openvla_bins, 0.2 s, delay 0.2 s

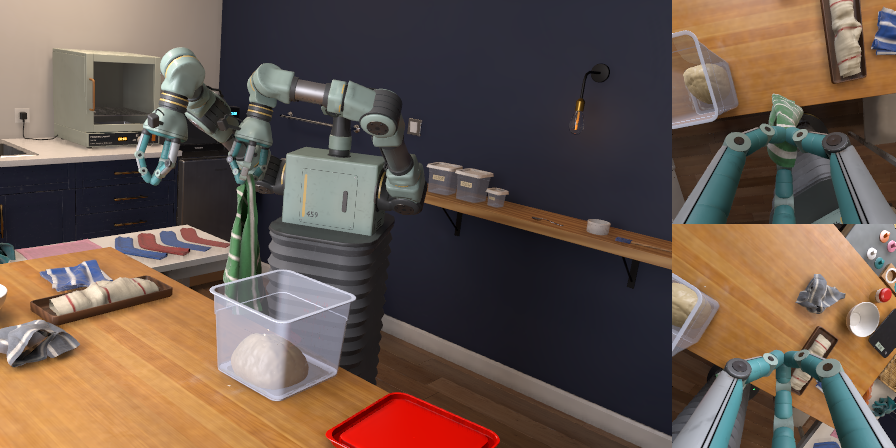R -391 -99 1455, -28 96 4, -79 -26 55, 0, tips 0 -8 147, 6 4 146, -7 3 147. L -223 -106 1636, -25 96 7, -90 -26 34, 0, tips 0 8 144, 6 0 143, -8 -4 144. Base. Camera 1579, 9 -96 -25

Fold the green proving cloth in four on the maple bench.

128 128 128 128 128 128 0 128 128 128 128 128 128 129 128 128 128 128 128 128 128 128 0 128 128 128 128 128 128 128 128 128 128 128 128
